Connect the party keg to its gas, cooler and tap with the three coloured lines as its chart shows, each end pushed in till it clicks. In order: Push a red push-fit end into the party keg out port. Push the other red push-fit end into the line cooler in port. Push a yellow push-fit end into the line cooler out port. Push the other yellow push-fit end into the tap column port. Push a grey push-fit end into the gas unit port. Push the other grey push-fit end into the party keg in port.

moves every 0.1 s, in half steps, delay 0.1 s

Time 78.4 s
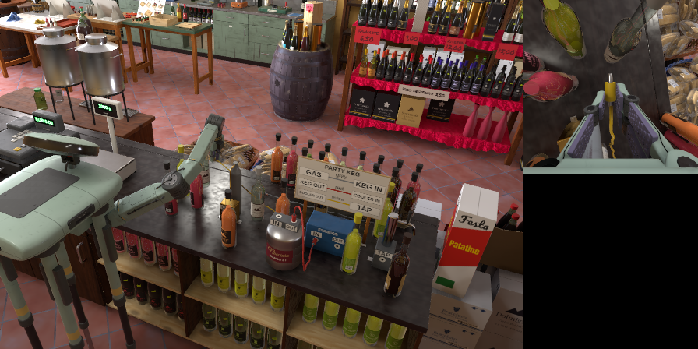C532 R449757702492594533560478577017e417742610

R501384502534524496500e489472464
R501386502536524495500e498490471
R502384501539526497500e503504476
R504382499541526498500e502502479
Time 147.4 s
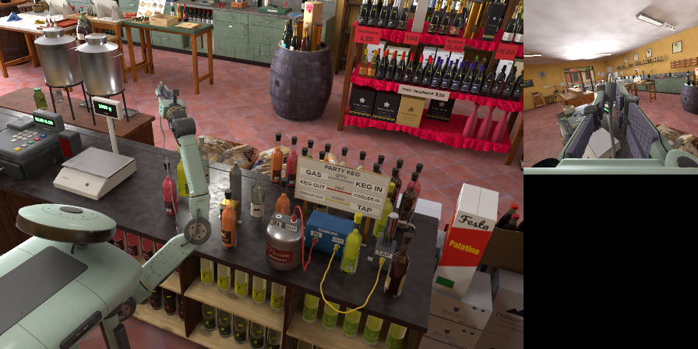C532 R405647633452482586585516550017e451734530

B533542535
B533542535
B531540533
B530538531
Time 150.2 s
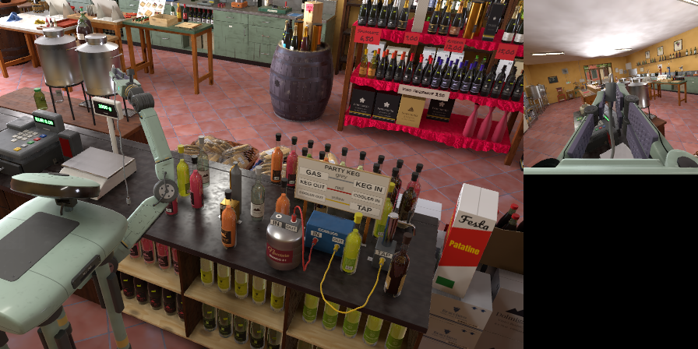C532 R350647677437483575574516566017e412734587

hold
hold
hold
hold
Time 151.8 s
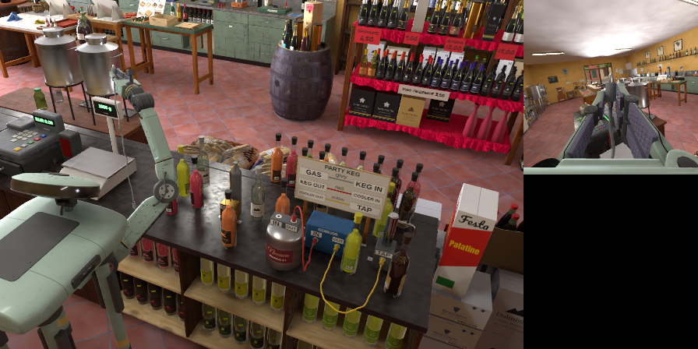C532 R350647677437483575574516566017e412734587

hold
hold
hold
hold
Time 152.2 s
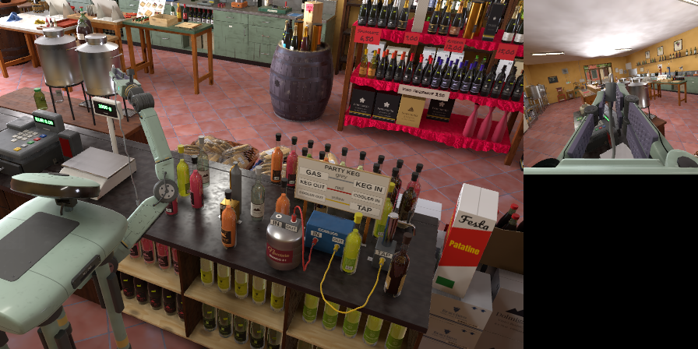C532 R350647677437483575574516566017e412734587

hold
hold
hold
hold
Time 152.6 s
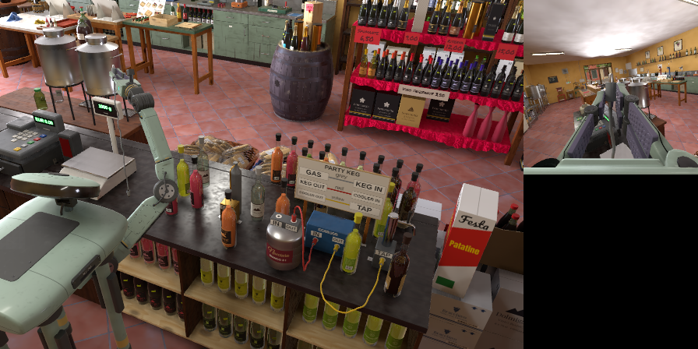C532 R350647677437483575574516566017e412734587

hold
hold
hold
hold
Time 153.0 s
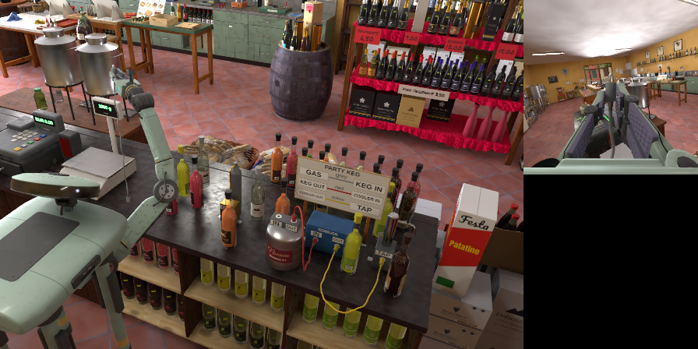C532 R350647677437483575574516566017e412734587

hold
hold
hold
hold
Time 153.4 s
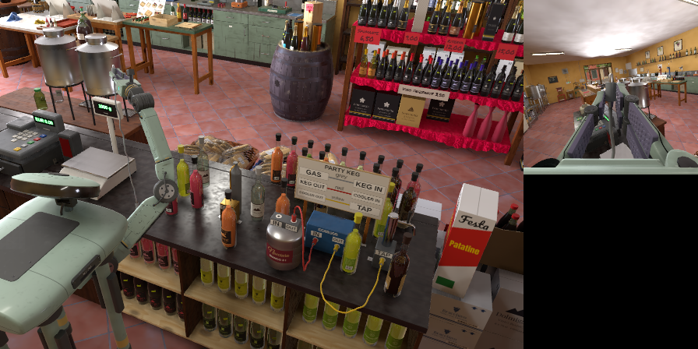C532 R350647677437483575574516566017e412734587

hold
hold
hold
hold
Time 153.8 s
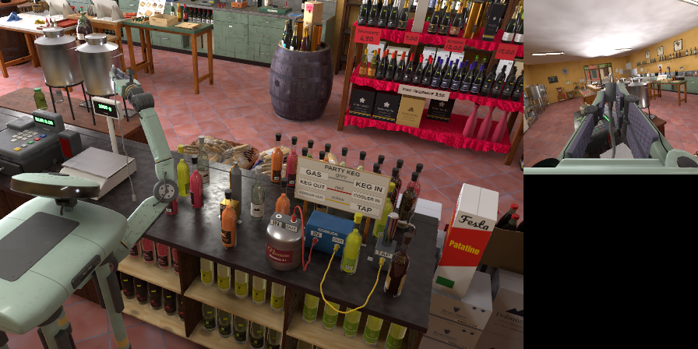C532 R350647677437483575574516566017e412734587

hold
hold
hold
hold
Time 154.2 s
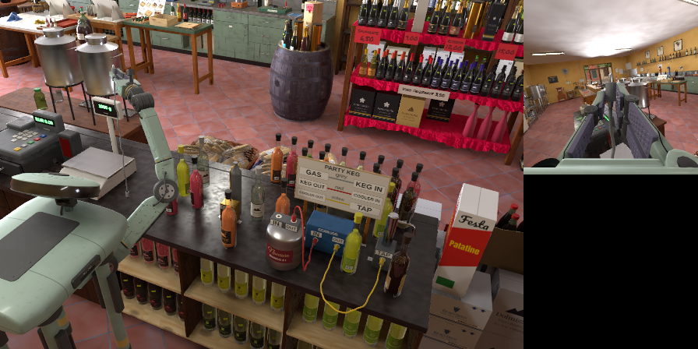C532 R350647677437483575574516566017e412734587

hold
hold
hold
hold
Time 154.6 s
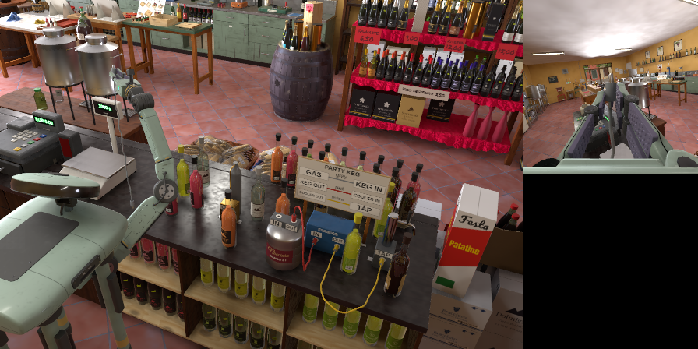C532 R350647677437483575574516566017e412734587

hold
hold
hold
hold
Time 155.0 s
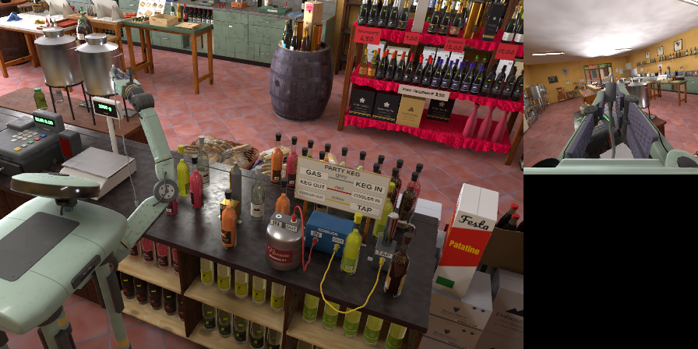C532 R350647677437483575574516566017e412734587

hold
hold
hold
hold
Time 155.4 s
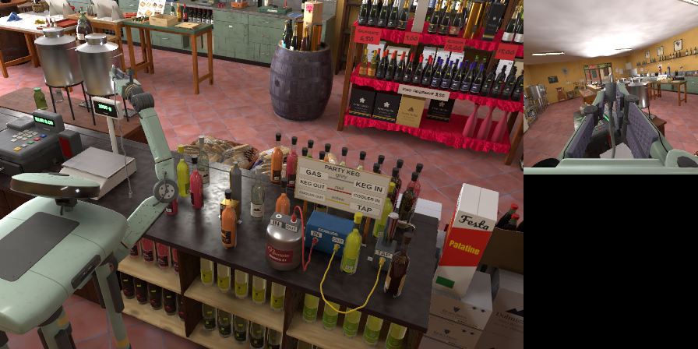C532 R350647677437483575574516566017e412734587

hold
hold
hold
hold
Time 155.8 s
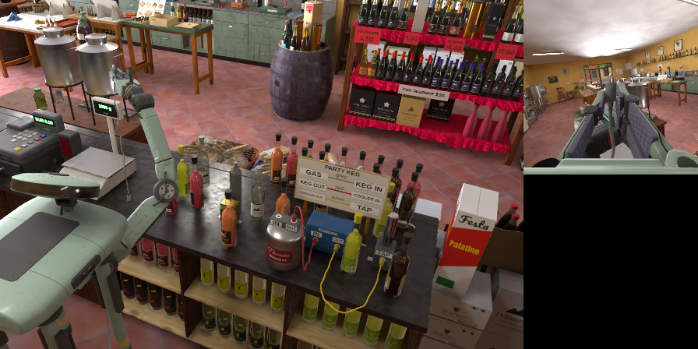C532 R350647677437483575574516566017e412734587

hold
hold
hold
hold
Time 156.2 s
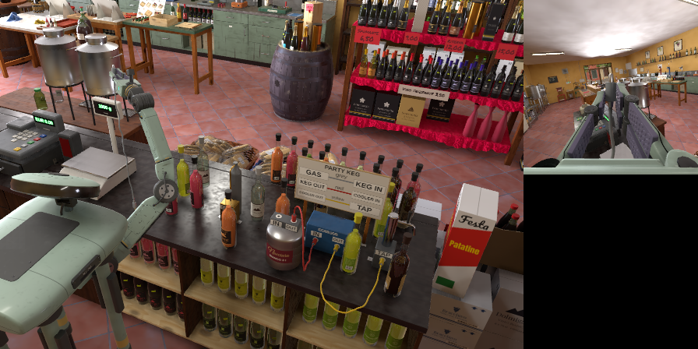C532 R350647677437483575574516566017e412734587

hold
R508504488503502497500
R517512474509504494500
R532522450512508489500
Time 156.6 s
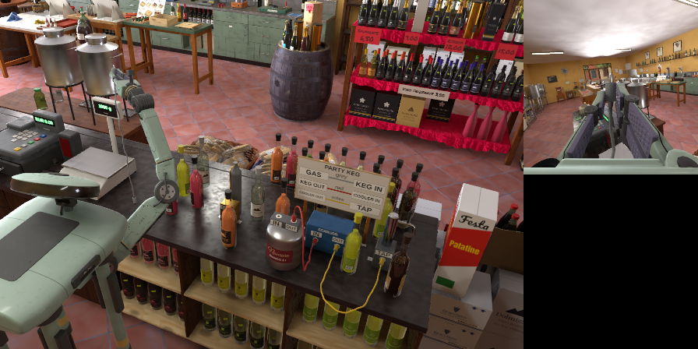C532 R351648676437482576575514565017e413734587

R543534432514510487500
R554544417512512487500
R557550414508512490500
R560558416501514494500
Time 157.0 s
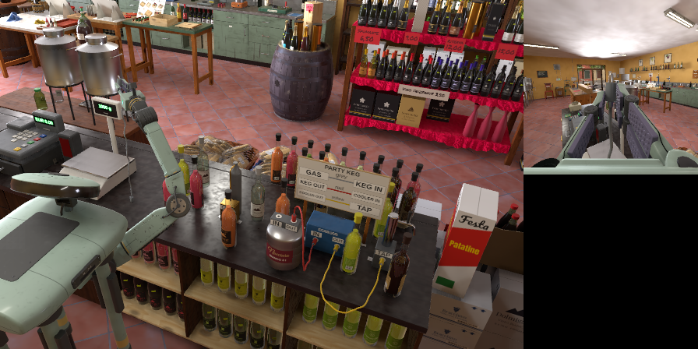C532 R360656661442480579581502559017e426741575

R560564420496512499500
R561568423493512504500e547556414
R564570425489512506500
R563574429486512509500
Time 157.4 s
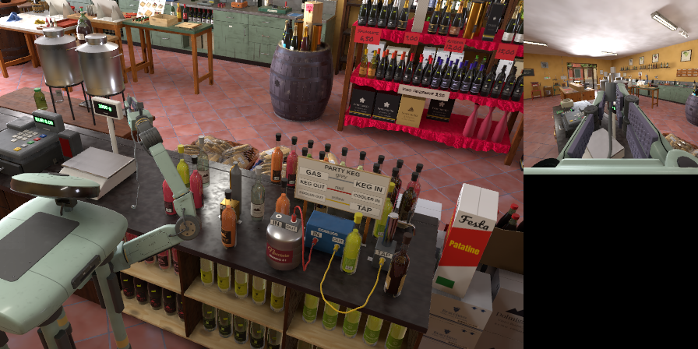C532 R373669644451481585586504551017e438752556

R561578432483512514500
R558580438483512516500
R559584442481512516500
R560588444481512516500
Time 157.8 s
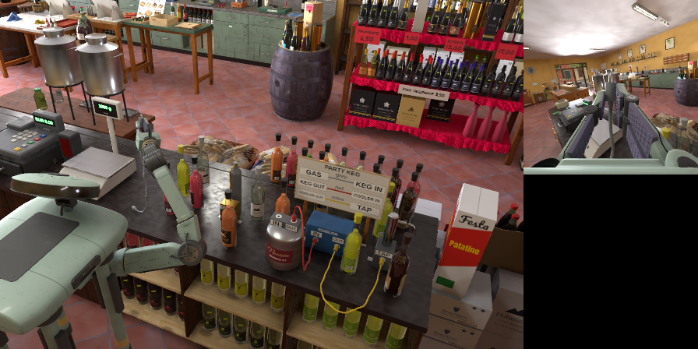C532 R385685630461486591589518542017e444765536

R560590446479514519500
R557592451479512519500
R556596455477512517500
R554598458475512516500
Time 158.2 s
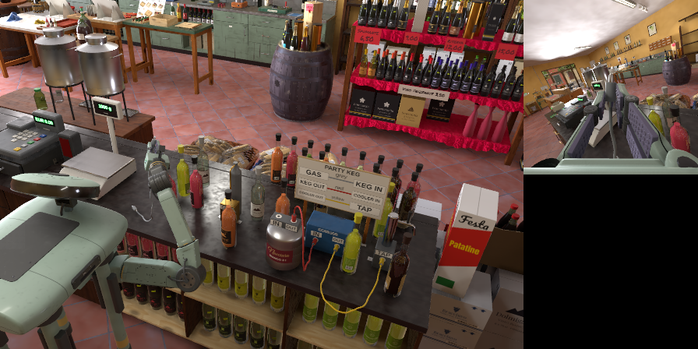C532 R398705619471494595589535530017e444780518

R551598460473512516500
R551602462472512514500
R552604464470512513500
R549606469466510511500
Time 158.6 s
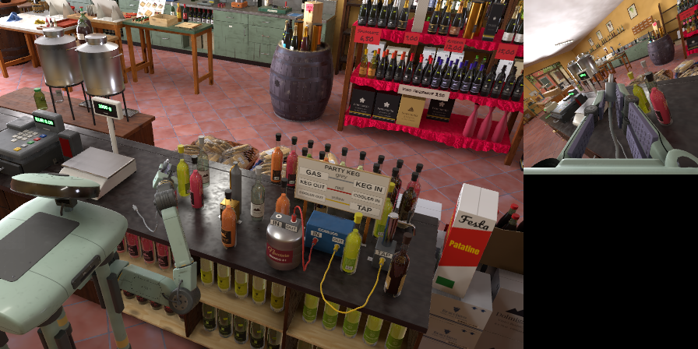C532 R409726611479509597586549514017e440794505

R547606471463510510500
R546608476459510509500
R547610482454512506500
R548612488450510505500
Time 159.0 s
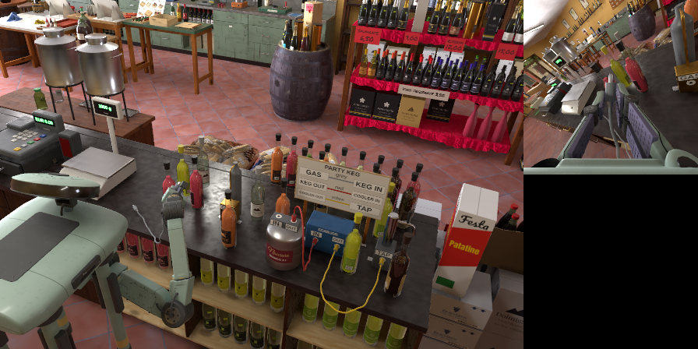C532 R419749605485533593583556494017e434801495

R549610491449510501500e500472490
R549608498446508497500
R551610508441508492500
R553606519440506486500
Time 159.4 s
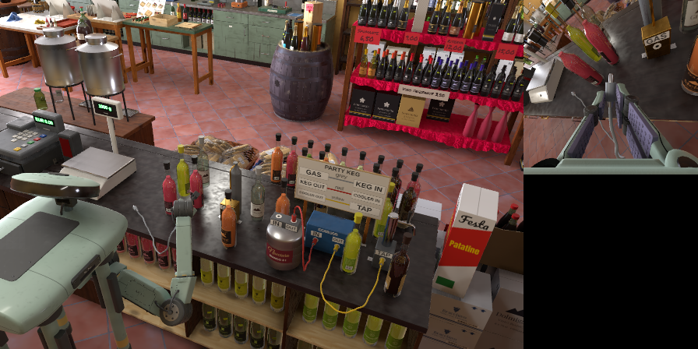C532 R429772604490565575581549469017e434797493

R555600529439504482500
R560590542442502476500
R563580556444500469500
R564566570454496465500
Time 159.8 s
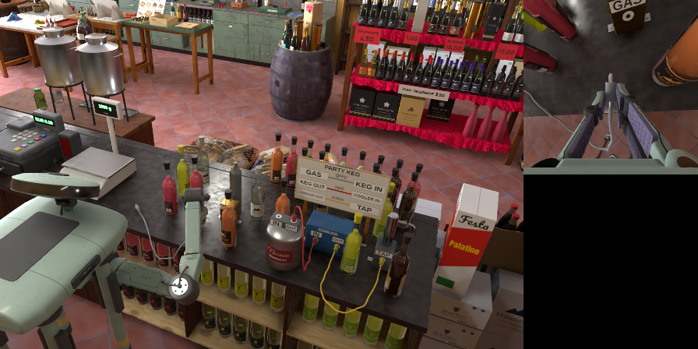C532 R441793611502591541585520452017e440780503

R566554580459492460500
R563538583469488460500
R556524578477486460500
R542514561485488468500
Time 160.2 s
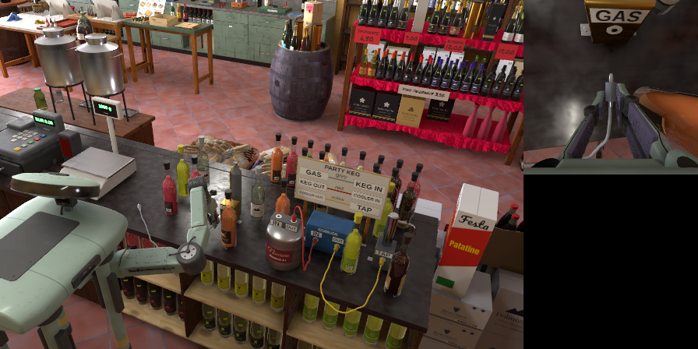C532 R455803627525596515589484456017e444766527

R525506542491492479500
R511502522
R502500510501498496500
hold
